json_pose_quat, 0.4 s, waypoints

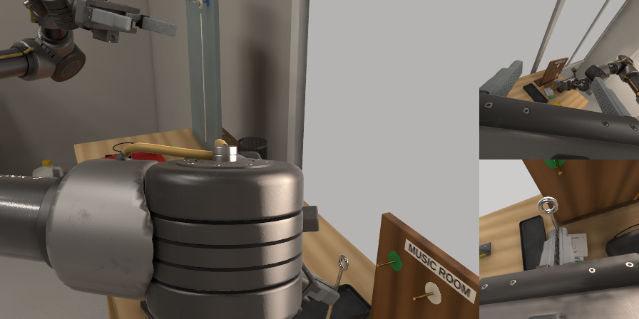R 573 -343 133, 76 -9 -64, -18 -98 -6, 4. L 473 60 459, 49 -87 -12, -84 -50 22, 110. Camera 201 -789 586, 43 81 -40, 88 -47 -1
{"right": {"position": [0.573, -0.343, 0.133], "rotation": [0.008, 0.902, -0.094, 0.422], "gripper": 0.004}, "left": {"position": [0.473, 0.060, 0.459], "rotation": [0.397, 0.685, -0.303, 0.530], "gripper": 0.110}}

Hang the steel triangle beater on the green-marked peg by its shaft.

{"right": {"position": [0.599, -0.370, 0.128], "rotation": [0.025, 0.872, -0.049, 0.487], "gripper": 0.000}, "left": {"rotation": [0.397, 0.686, -0.302, 0.530]}}
